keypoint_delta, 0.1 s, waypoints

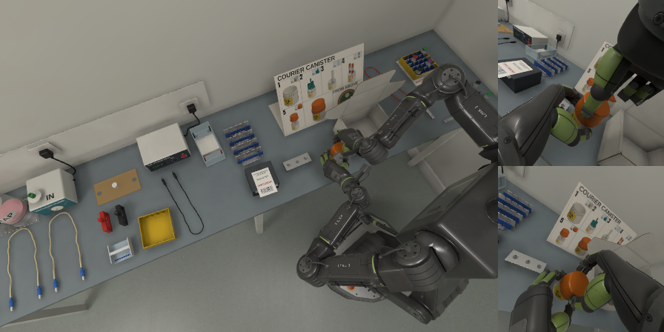R 308 981 467, -1 100 4, -22 -4 97, 50, tips 14 12 124, 24 76 125, 6 78 126, -10 43 56, -22 42 51. L 306 1034 459, 31 52 80, 94 -2 -35, 48, tips 13 -16 124, 25 -78 126, 7 -79 125, -10 -43 56, -22 -42 51. Base. Camera 1183, -4 93 38, 100 4 0

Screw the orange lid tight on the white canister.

R500500499497500517504500487t501522497i499491499m500490498r500499500l500500500 L499500499486501505512501495t507460487i497521496m499520493r500500500l500500500 B500500500
